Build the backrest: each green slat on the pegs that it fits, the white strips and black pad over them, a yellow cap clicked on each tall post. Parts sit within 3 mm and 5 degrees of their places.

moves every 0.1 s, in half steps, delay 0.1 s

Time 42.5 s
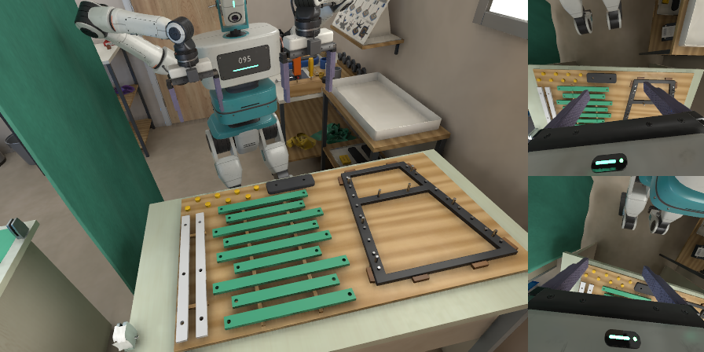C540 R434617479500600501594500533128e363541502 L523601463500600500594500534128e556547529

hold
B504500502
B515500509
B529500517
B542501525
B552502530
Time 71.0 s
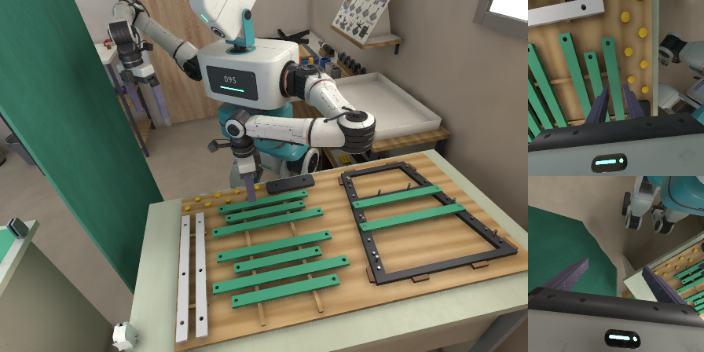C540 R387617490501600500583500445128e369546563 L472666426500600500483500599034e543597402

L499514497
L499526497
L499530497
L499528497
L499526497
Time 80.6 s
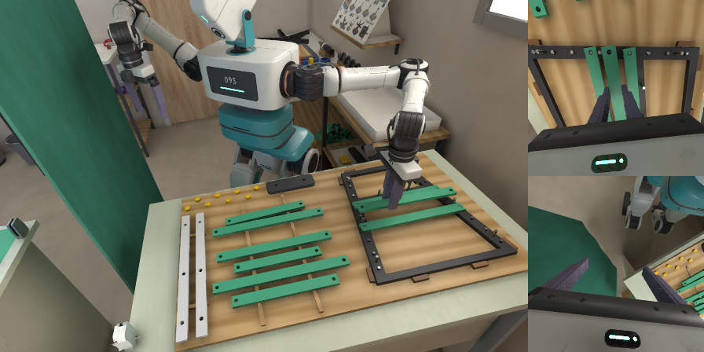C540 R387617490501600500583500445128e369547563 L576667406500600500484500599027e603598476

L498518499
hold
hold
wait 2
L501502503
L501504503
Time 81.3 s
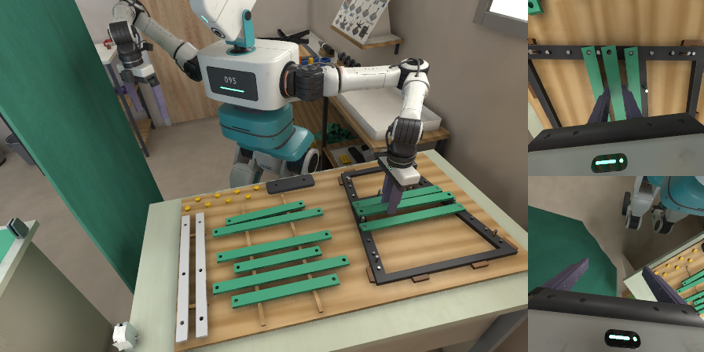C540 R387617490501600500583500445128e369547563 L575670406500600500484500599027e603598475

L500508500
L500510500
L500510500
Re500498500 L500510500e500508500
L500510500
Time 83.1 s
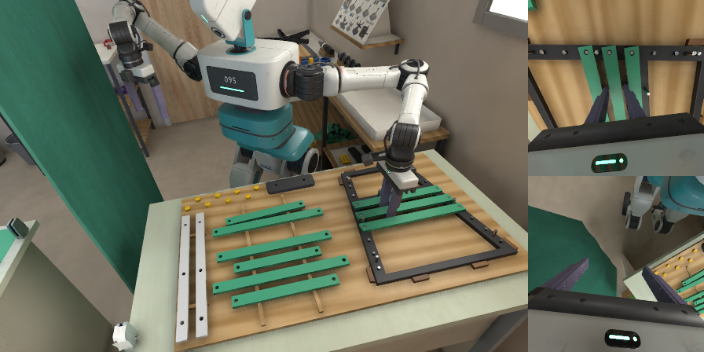C540 R387617490501600500583500445128e369546563 L575673406500600500484500599034e603598475

L470428493e500498479
L442438485e497502455
L417470477e493500433
L401494473e487496415
L394500472
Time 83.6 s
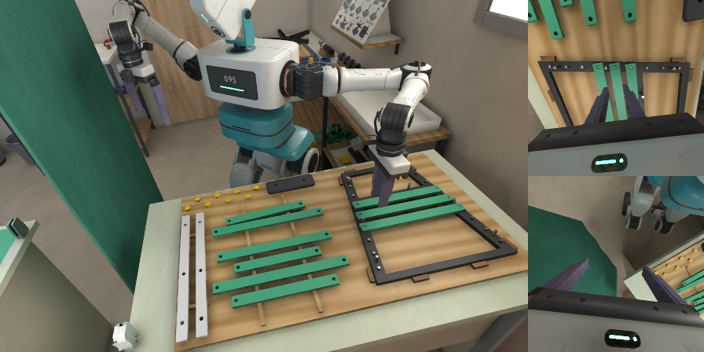C540 R387617490501600500583500445128e369546563 L564659403500600500484500599034e603598467

L394500472
L396500473
L396500473
L394500472
L395500470
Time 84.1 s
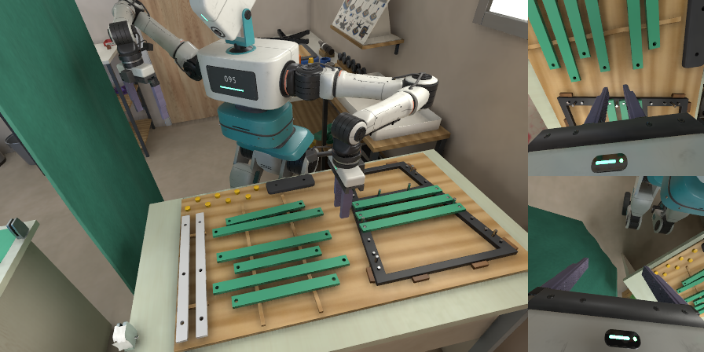C540 R387617490501600500583500445128e369546563 L535659395501600500484500599034e594596441

L397500471499498502500
L397500471
L396500473
Re501500498 L396500473e417494434
L397500471e413490442
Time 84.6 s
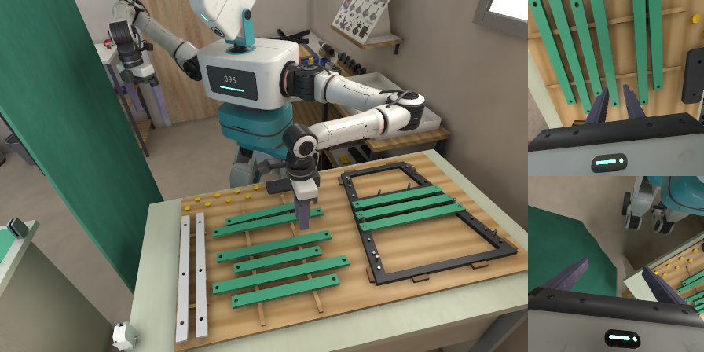C540 R387617490500600500583500445128e369546563 L506659387500600500483500599034e575596417

L397498471
L401502473
L418510478
L447520485
L473530492
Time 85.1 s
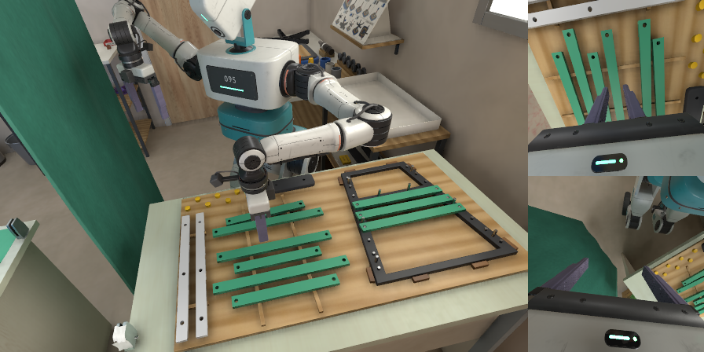C540 R387617490501600500583500445128e369546563 L480659380501600500483500599034e551595404

L489534496
L498526499
L500512500
hold
hold
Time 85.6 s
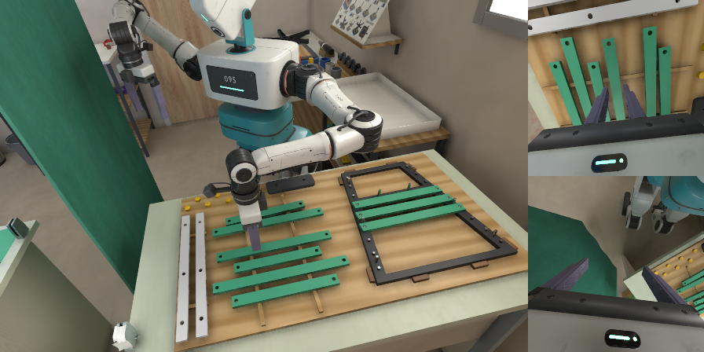C540 R387617490501600500583500445128e369546563 L476666379500600500483500599034e547598403

L500512500
L501526498
L501532498
L500528500
L500524500
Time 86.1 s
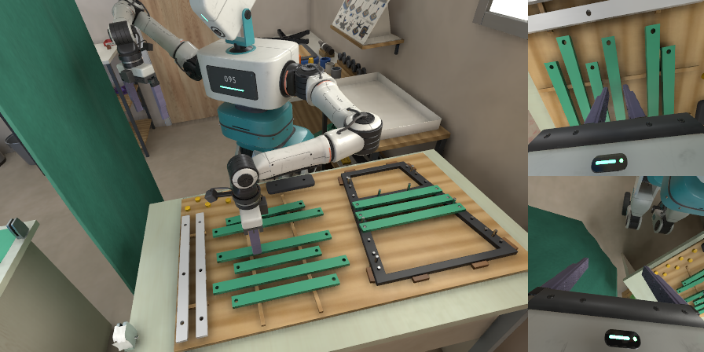C540 R387617490501600500583500445128e369546563 L476671379500600500483500599034e547600403

L500520500
L502514501
hold
hold
L500498500500500500466
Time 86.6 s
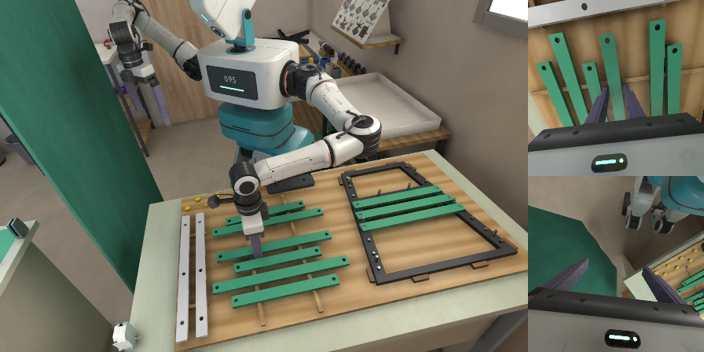C540 R387617490501600500583500445128e369546563 L476675379500600500483500599034e547601403

hold
hold
hold
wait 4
L500476500
L503450499
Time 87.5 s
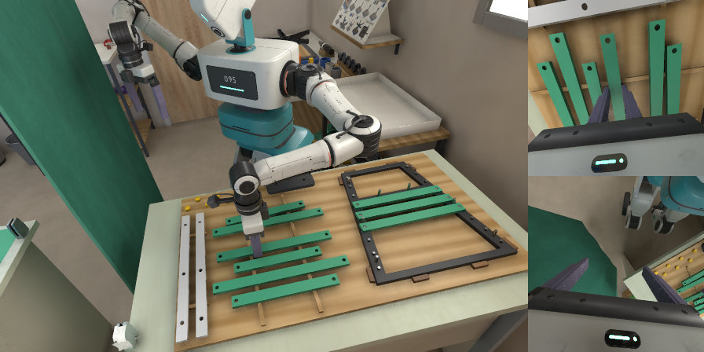C540 R387617490501600500583500445128e369546563 L476675379500600500483500599027e547601403

L516428500
L538422502
L568446505
L596480504
L608498506
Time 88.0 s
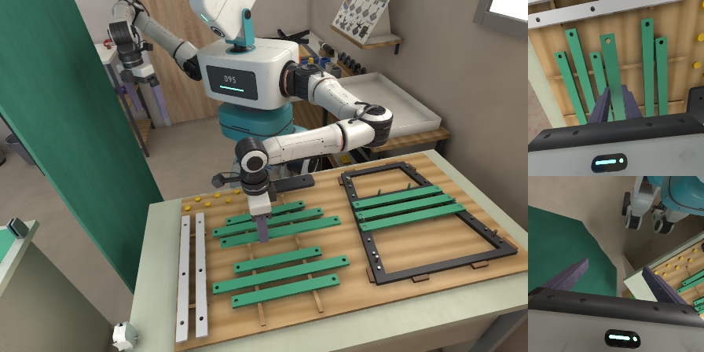C540 R387617490501600500583500445128e369546563 L484659379500600499483501599027e555596406

L608500506
L606500505
L609500505
L609500505
L608500506
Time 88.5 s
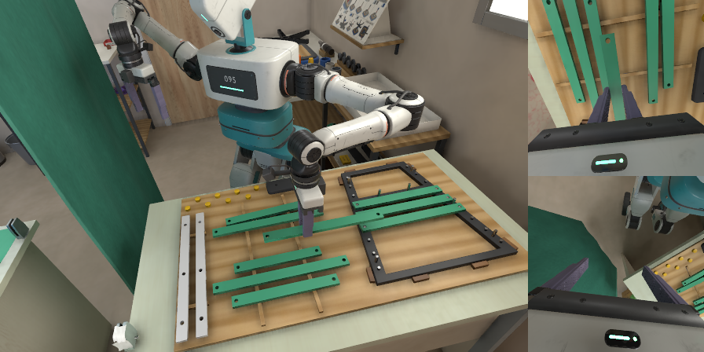C540 R387617490501600500583500445128e369546563 L514658381499600500483500599027e579596420

L606500505
L606500505
L607500504e543502564
Re502502501 L609500505e536508563
L608498506
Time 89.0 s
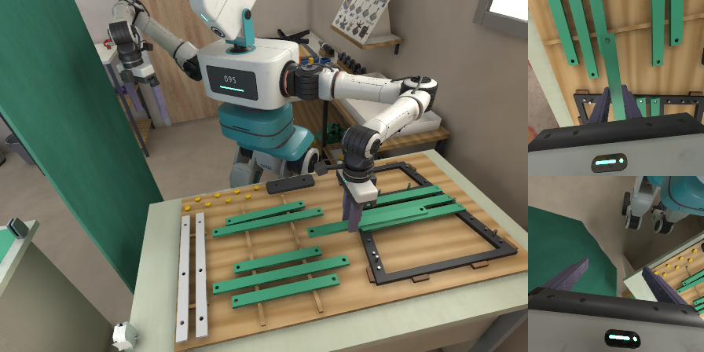C540 R387617490501600500583500445128e369546563 L544659383499600500483500599027e593596439

L606498505
L606500505
L602502505
Re500498500 L579512505e511506531
L554522502
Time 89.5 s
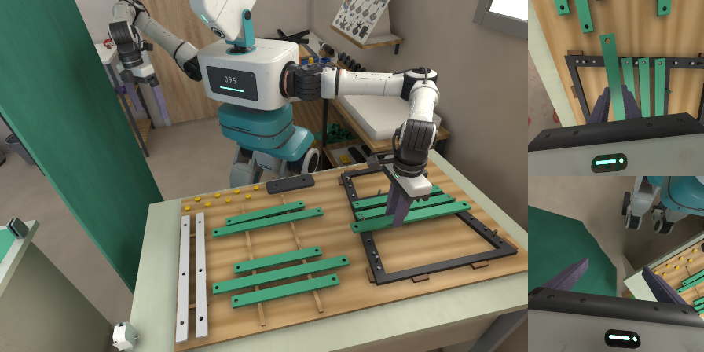C540 R387617490501600500583500445128e369546563 L573659384499600500483500599027e600596455

L530530500
L512536500
L503536499
L500532500
L499518502
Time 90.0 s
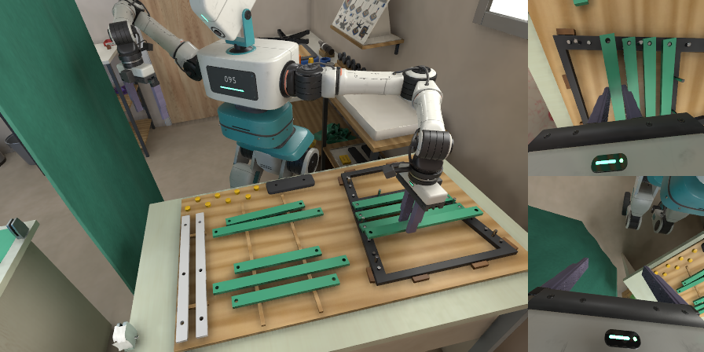C540 R387617490501600500583500445128e369546563 L581667385500600500483500599027e601597457

hold
L500500500
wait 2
L497500501
L497502501
L500506500
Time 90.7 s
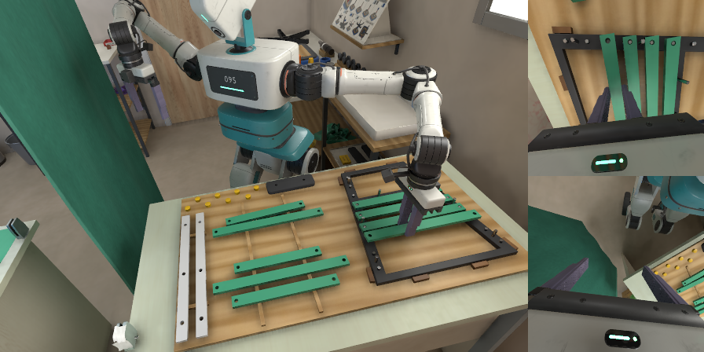C540 R387617490501600500583500445128e369546563 L581670385500600500483500599027e601597457

L500510500
L500510500
L500510500
L500510500
L500510500
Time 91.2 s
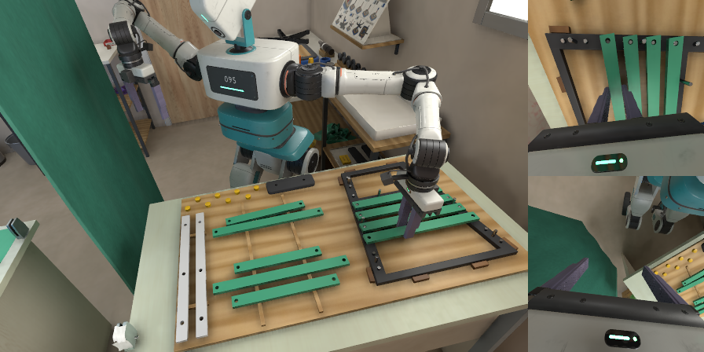C540 R387617490501600500583500445128e369546563 L580672385500600500483500599027e601596457

L500506500
hold
hold
L500500500
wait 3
L500500500500500500510
L500500500500500500507
hold
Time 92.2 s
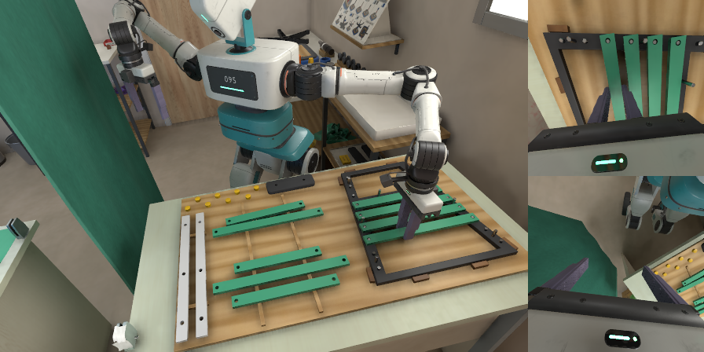C540 R387617490501600500583500445128e369546563 L580673385500600500483500599027e601596457

hold
L500492500
L500470500
L491448500
L470432493
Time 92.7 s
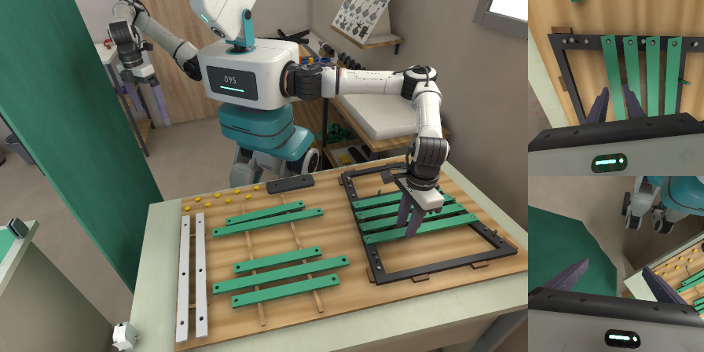C540 R387617490501600500583500445128e369546563 L580669385500600500483500599034e601596457

L442436485
L415466476
L397492471
L394500469
L393500471
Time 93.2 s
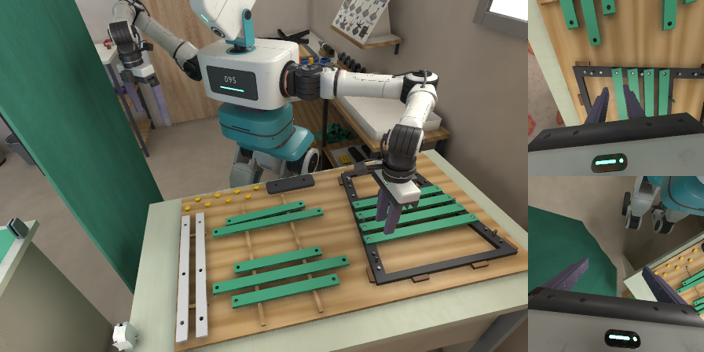C540 R387617490501600500583500445128e369546563 L560659379500600500483500599034e597595447

L393500471
L393500471
L394500469
L392500468
Re500500500 L391500470e432496433
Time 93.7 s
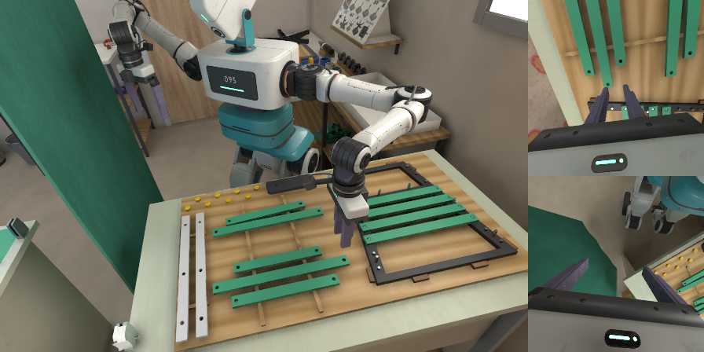C540 R387617490500600500583500445128e369546563 L530659371501600500483500599034e584596426

L393500471
L394498469
L394502469
L393500471
L394500472
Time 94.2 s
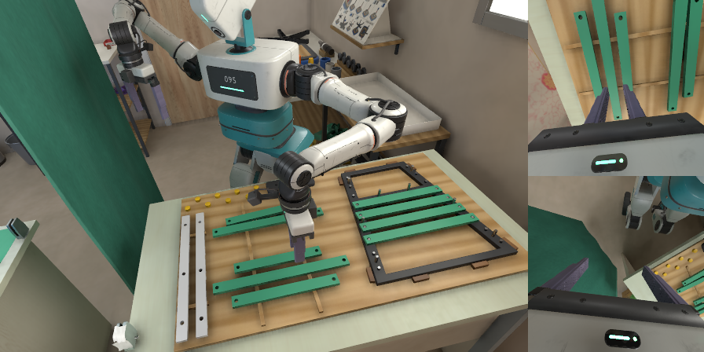C540 R387617490500600500583500445128e369546563 L501659362500600501483500599034e563596409

L395500470
L408506473
L435518481
L465530490
L484534496
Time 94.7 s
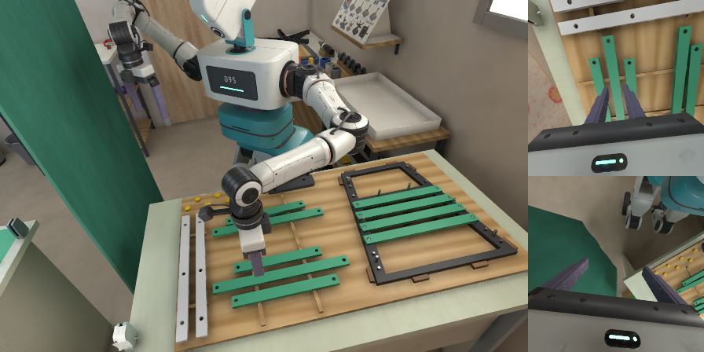C540 R387617490501600500583500445128e369546563 L478661356500600500483500599034e539597401

L495530497
hold
hold
L500500500
hold
L500506500
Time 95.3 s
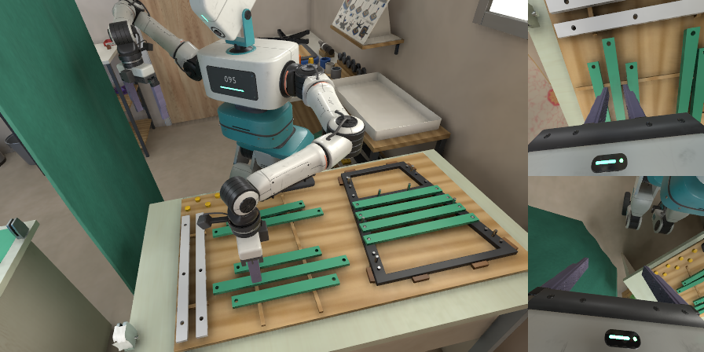C540 R387617490501600500583500445128e369546563 L476666356500600500483500599034e537599401

L501518498
L501528498
L501530498
L500526500
L502524501
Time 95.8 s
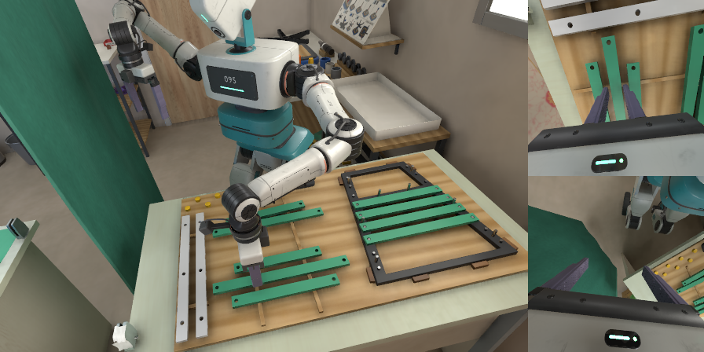C540 R387617490501600500583500445128e369546563 L476671355500600500483500599034e536601401

L500518500
hold
L500502500
L500500500500500500466
hold
L500500500
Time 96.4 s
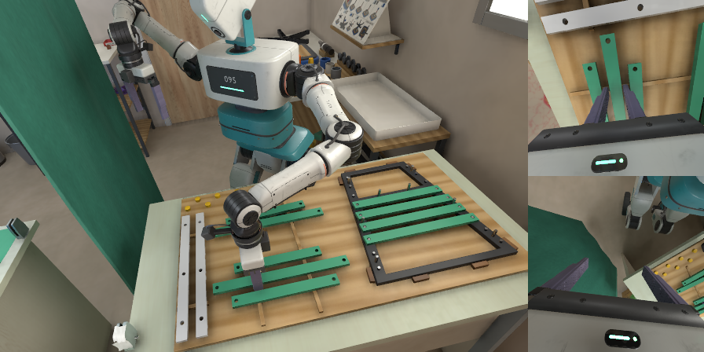C540 R387617490501600500583500445128e369546563 L476675355500600500483500599034e536603401

hold
hold
hold
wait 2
L500476500
L504450500
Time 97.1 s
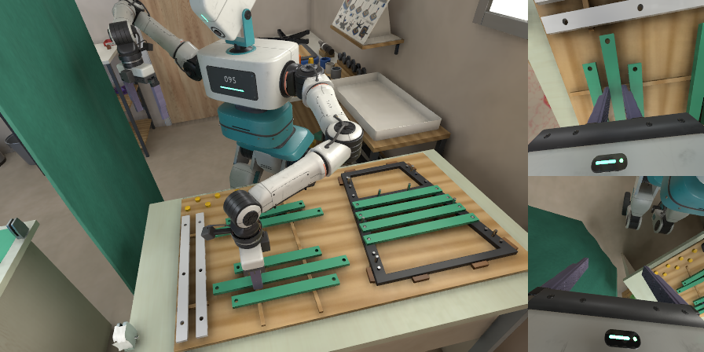C540 R387617490501600500583500445128e369546563 L476675355500600500483500599027e536603401

L518426501e518464501
L537422504
L568446505
L595480506
L608498506
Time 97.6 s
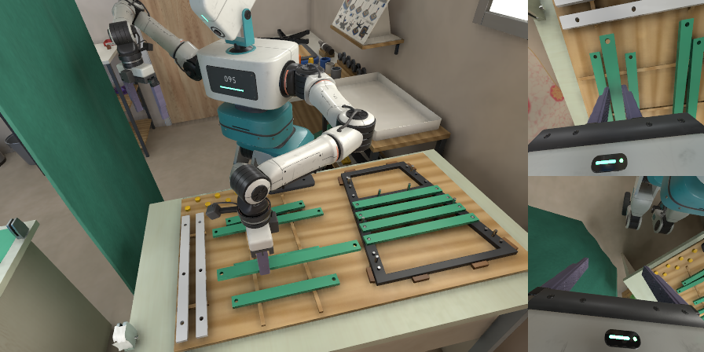C540 R387617490501600500583500445128e369546563 L485659356500600499483501599027e545596402

L607500508
L607498508
L608498506
L608500506
L608500506
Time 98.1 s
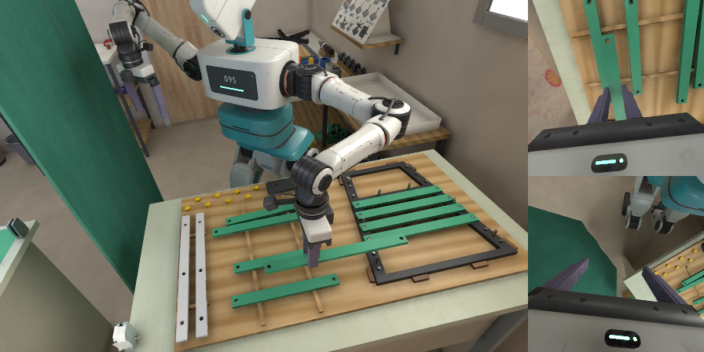C540 R387617490501600500583500445128e369546563 L514659358499600500483500599027e567596412

L608500506
L608500506
L607500508
L607500508
L606500505
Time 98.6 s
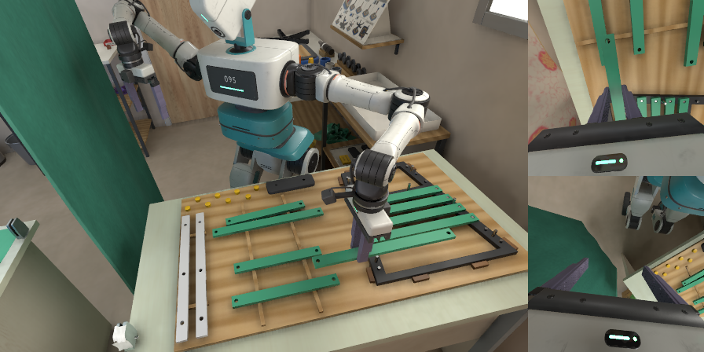C540 R387617490501600500583500445128e369546563 L544659360499600500483500599027e583596425

L606500505
L606500505
L601500507
L579510506
L551522503
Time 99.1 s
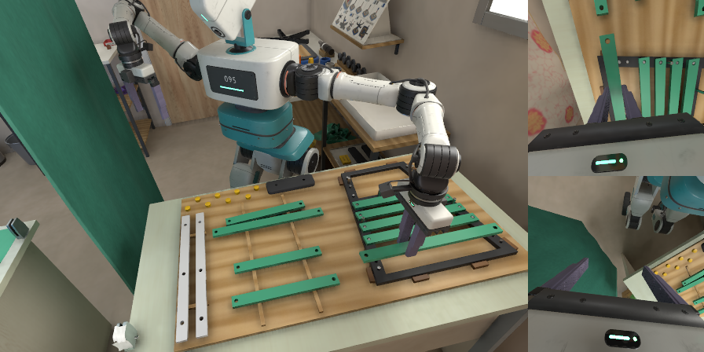C540 R387617490501600500583500445128e369546563 L573659362499600500483500599027e591596435

L527532501
L511538501
L502536501
L500532500
L498518499
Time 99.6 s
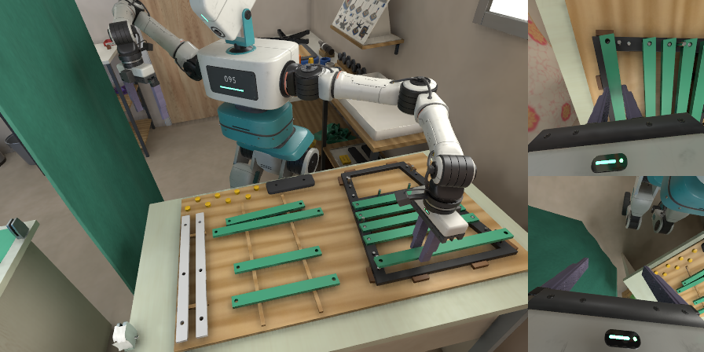C540 R387617490501600500583500445128e369546563 L581667362500600500483500599027e592596437

hold
hold
hold
L502500501
L502502501
L502506501
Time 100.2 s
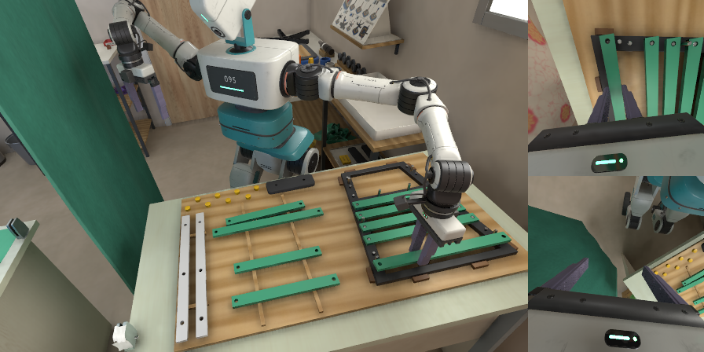C540 R387617490501600500583500445128e369546563 L580670362500600500483500599027e592596437

L500510500
L500510500
L500510500
L500510500
L500510500
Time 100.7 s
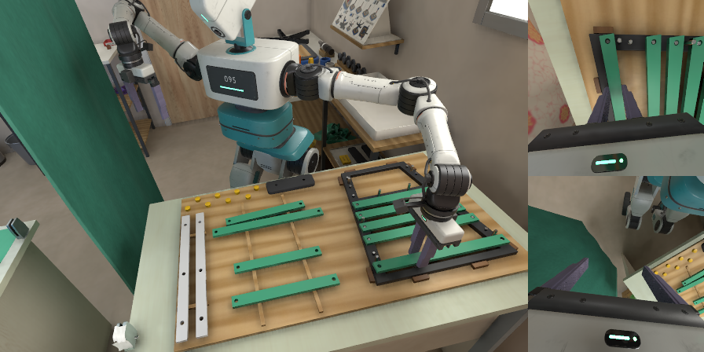C540 R387617490501600500583500445128e369546563 L581673362500600500483500599027e592596436

hold
L500502500
hold
hold
L500502500500500500510
L500502500500500500507
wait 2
